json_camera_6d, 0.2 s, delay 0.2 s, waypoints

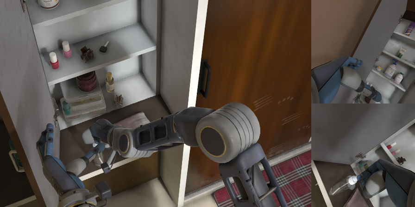R -163 107 1473, -18 41 89, -67 -72 19, 0, tips 17 37 67, 15 40 104, 5 36 63, -8 34 55. L -150 66 956, 28 -70 66, 94 32 -5, 81, tips 13 10 103, 18 -89 104, 3 -89 105, -11 -90 102. Camera 1404, 1 -58 -82
{"right": {"position": [-0.163, 0.107, 1.473], "rotation": [-0.717, 0.565, -0.408, -0.672, -0.716, 0.190], "gripper": 0.000, "thumb": [0.017, 0.037, 0.067], "index": [0.015, 0.040, 0.104], "middle": [0.005, 0.036, 0.063], "ring": [-0.008, 0.034, 0.055]}, "left": {"position": [-0.150, 0.066, 0.956], "rotation": [0.177, -0.635, -0.752, 0.944, 0.325, -0.052], "gripper": 0.081, "thumb": [0.013, 0.010, 0.103], "index": [0.018, -0.089, 0.104], "middle": [0.003, -0.089, 0.105], "ring": [-0.011, -0.090, 0.102]}}

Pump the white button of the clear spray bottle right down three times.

{"right": {"position": [-0.161, 0.116, 1.482], "rotation": [-0.721, 0.560, -0.409, -0.669, -0.716, 0.199], "gripper": 0.000, "thumb": [0.018, 0.037, 0.068], "index": [0.015, 0.040, 0.105], "middle": [0.005, 0.036, 0.062], "ring": [-0.008, 0.034, 0.055]}, "left": {"position": [-0.150, 0.066, 0.957], "rotation": [0.177, -0.634, -0.753, 0.944, 0.325, -0.052], "gripper": 0.081, "thumb": [0.013, 0.010, 0.103], "index": [0.018, -0.089, 0.104], "middle": [0.003, -0.089, 0.105], "ring": [-0.011, -0.090, 0.102]}}
